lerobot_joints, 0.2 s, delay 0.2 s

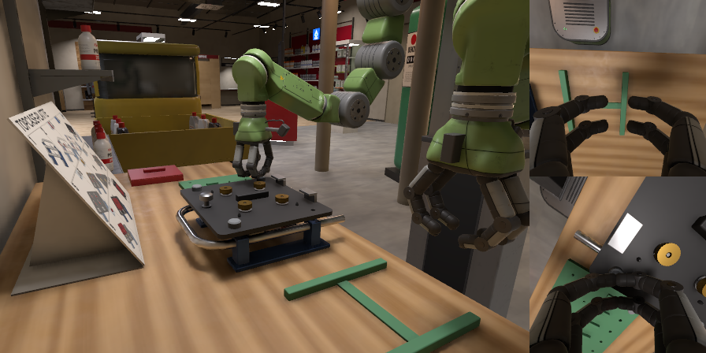R joints -3 0 29 86 116 153 83, 482 -172 73, 0 1 -100, 81 59 1, 0, tips 18 -7 127, 18 4 127, -18 5 130, -18 -6 131. L joints 18 -19 58 78 70 -159 -37, 431 311 113, 0 0 -100, -1 100 0, 24, tips 18 20 131, 18 -20 131, -18 -20 131, -18 20 130. Torso joints 801. Base. Camera 818 536 302, -44 -85 -28, -89 46 0
{"right_j1.pos": -3.0, "right_j2.pos": -0.3, "right_j3.pos": 29.1, "right_j4.pos": 86.3, "right_j5.pos": 116.4, "right_j6.pos": 153.1, "right_j7.pos": 82.7, "right_grip.pos": 0, "right_thumb_x.pos": 18.4, "right_thumb_y.pos": -6.9, "right_thumb_z.pos": 127.4, "right_index_x.pos": 18.4, "right_index_y.pos": 3.8, "right_index_z.pos": 127.5, "right_middle_x.pos": -18.4, "right_middle_y.pos": 5.0, "right_middle_z.pos": 130.4, "right_ring_x.pos": -18.4, "right_ring_y.pos": -5.6, "right_ring_z.pos": 130.8, "left_j1.pos": 17.7, "left_j2.pos": -18.7, "left_j3.pos": 57.8, "left_j4.pos": 77.7, "left_j5.pos": 69.7, "left_j6.pos": -159.1, "left_j7.pos": -37.4, "left_grip.pos": 19, "left_thumb_x.pos": 18.4, "left_thumb_y.pos": 20.0, "left_thumb_z.pos": 130.6, "left_index_x.pos": 18.4, "left_index_y.pos": -20.2, "left_index_z.pos": 130.7, "left_middle_x.pos": -18.4, "left_middle_y.pos": -20.0, "left_middle_z.pos": 130.6, "left_ring_x.pos": -18.4, "left_ring_y.pos": 20.4, "left_ring_z.pos": 130.3, "t1.pos": 801.1, "forward.pos": 0.0, "left.pos": 0.0, "turn_left.pos": 0.0}

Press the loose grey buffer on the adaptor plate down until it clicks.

{"right_j1.pos": -0.9, "right_j2.pos": 2.4, "right_j3.pos": 32.0, "right_j4.pos": 81.4, "right_j5.pos": 113.1, "right_j6.pos": 156.1, "right_j7.pos": 77.7, "right_grip.pos": 16, "right_thumb_x.pos": 18.4, "right_thumb_y.pos": -20.4, "right_thumb_z.pos": 131.2, "right_index_x.pos": 18.4, "right_index_y.pos": 19.9, "right_index_z.pos": 130.6, "right_middle_x.pos": -18.4, "right_middle_y.pos": 20.2, "right_middle_z.pos": 130.3, "right_ring_x.pos": -18.4, "right_ring_y.pos": -20.0, "right_ring_z.pos": 130.7, "left_j1.pos": 17.7, "left_j2.pos": -19.0, "left_j3.pos": 58.3, "left_j4.pos": 77.6, "left_j5.pos": 69.9, "left_j6.pos": -159.4, "left_j7.pos": -37.2, "left_grip.pos": 19, "left_thumb_x.pos": 18.4, "left_thumb_y.pos": 20.8, "left_thumb_z.pos": 130.1, "left_index_x.pos": 18.4, "left_index_y.pos": -20.4, "left_index_z.pos": 130.9, "left_middle_x.pos": -18.4, "left_middle_y.pos": -20.7, "left_middle_z.pos": 130.5, "left_ring_x.pos": -18.4, "left_ring_y.pos": 21.0, "left_ring_z.pos": 130.4, "t1.pos": 800.4, "forward.pos": 0.0, "left.pos": 0.0, "turn_left.pos": 0.0}
